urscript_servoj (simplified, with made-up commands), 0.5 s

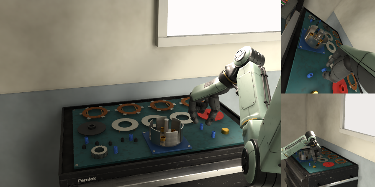R joints 30 16 106 36 -104 -67, 568 -150 37, 11 -9 -99, 66 75 0, 10, tips 19 36 149, 20 77 150, 8 53 89, -13 48 80. Torso joints 747. Base. Camera -142 362 476, 87 -34 -37, -37 -93 0
servoj([0.5311, 0.2877, 1.8547, 0.6240, -1.8095, -1.1673])
rq_move(233)
set_thumb([0.019, 0.036, 0.149])
set_index([0.020, 0.077, 0.150])
set_middle([0.008, 0.053, 0.089])
set_ring([-0.013, 0.048, 0.080])
set_torso([0.747])
set_base([0.000, 0.000, 0.0000])

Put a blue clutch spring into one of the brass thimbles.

servoj([0.5311, 0.2771, 1.8390, 0.6202, -1.7866, -1.1842])
rq_move(244)
set_thumb([0.019, 0.040, 0.149])
set_index([0.021, 0.073, 0.150])
set_ring([-0.013, 0.048, 0.079])
set_base([0.000, 0.000, 0.0007])
